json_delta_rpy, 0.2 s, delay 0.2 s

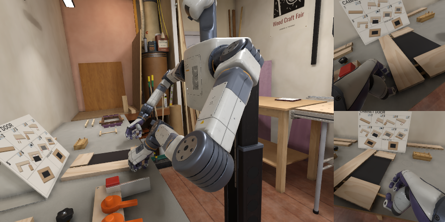R 390 -318 45, 4 54 -84, 100 -8 0, 6, tips 17 32 106, 18 63 108, 7 43 74, -10 40 66, -21 39 59. L 396 -28 16, -3 -34 -94, -100 8 0, 19, tips 15 -23 125, 15 -70 125, 6 -43 74, -10 -40 66, -22 -39 60. Base. Camera 432 679 386, -25 -95 -18, -96 27 -8

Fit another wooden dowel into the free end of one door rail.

{}
